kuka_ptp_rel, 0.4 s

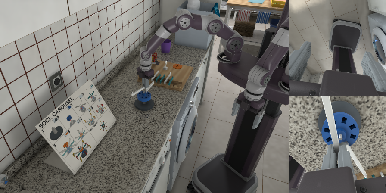R joints 34 52 16 72 0 40 -45, 461 -463 156, -1 0 -100, 18 -98 0, 8. L joints -6 14 17 117 0 32 6, 383 156 280, 0 0 -100, 0 -100 0, 94. Torso joints 919. Base. Camera 1200 506 971, -48 -64 -59, -80 60 0

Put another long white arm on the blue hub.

R: PTP_REL {A1 -3.47, A2 8.23, A3 -2.35, A4 -8.34, A5 -0.31, A6 2.54, A7 -13.06}
R: GRIP(0.0)
L: PTP_REL {A1 -0.01, A2 -0.14, A3 0.03, A4 0.16, A5 0.00, A6 -0.08, A7 0.01}
